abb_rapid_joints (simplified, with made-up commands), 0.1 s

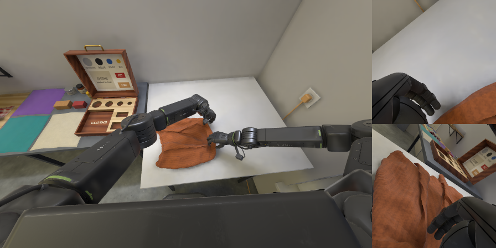R joints 73 62 -121 115 -135 9 -166, 386 -164 841, 7 12 -99, 44 88 14, 26, tips 13 20 105, 17 59 106, 3 59 105, -10 59 102, -24 60 92. L joints 61 -9 -85 44 -109 48 164, 534 -154 839, -5 13 -99, -38 91 14, 27, tips 12 -20 104, 17 -59 105, 4 -59 106, -10 -58 103, -23 -61 92. Torso joints 792. Base. Head -3 56. Camera 125 -6 1450, 55 -3 -83, -5 -100 0
T_ROB_R: MoveAbsJ [73.0,62.2,-121.2,114.8,-134.9,8.8,-165.8], v10, fine, tool0;
T_ROB_R: g_MoveTo 26.1;
T_ROB_R: Set_thumb [12.7,20.2,104.6];
T_ROB_R: Set_index [17.5,58.9,105.5];
T_ROB_R: Set_middle [3.0,58.9,105.1];
T_ROB_R: Set_ring [-10.2,59.4,101.6];
T_ROB_R: Set_little [-23.5,60.3,91.7];
T_ROB_L: MoveAbsJ [61.1,-9.3,-84.6,43.6,-109.4,48.0,163.8], v10, fine, tool0;
T_ROB_L: g_MoveTo 26.6;
T_ROB_L: Set_thumb [12.1,-19.8,104.3];
T_ROB_L: Set_index [17.2,-59.1,105.0];
T_ROB_L: Set_middle [3.8,-58.8,105.6];
T_ROB_L: Set_ring [-10.4,-58.5,102.7];
T_ROB_L: Set_little [-22.9,-60.6,91.9];
Set_torso [791.9];
Set_base [0.0,0.0,0.0];
Set_head [-3.0,56.1];

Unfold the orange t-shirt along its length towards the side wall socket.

T_ROB_R: MoveAbsJ [79.4,63.2,-125.2,118.0,-131.3,10.9,-166.7], v300, fine, tool0;
T_ROB_R: Set_thumb [12.7,20.3,104.6];
T_ROB_R: Set_index [17.6,59.4,105.6];
T_ROB_R: Set_middle [3.0,59.5,105.2];
T_ROB_R: Set_ring [-10.8,59.8,102.3];
T_ROB_R: Set_little [-23.5,60.4,91.7];
T_ROB_L: MoveAbsJ [62.4,-5.5,-84.8,51.4,-111.3,49.1,169.9], v400, fine, tool0;
T_ROB_L: g_MoveTo 26.7;
T_ROB_L: Set_thumb [12.1,-19.9,104.3];
T_ROB_L: Set_index [17.1,-58.9,104.9];
T_ROB_L: Set_middle [3.8,-58.9,105.5];
T_ROB_L: Set_ring [-10.4,-58.6,102.6];
T_ROB_L: Set_little [-22.8,-60.6,91.9];
Set_base [-0.1,-0.2,0.0];
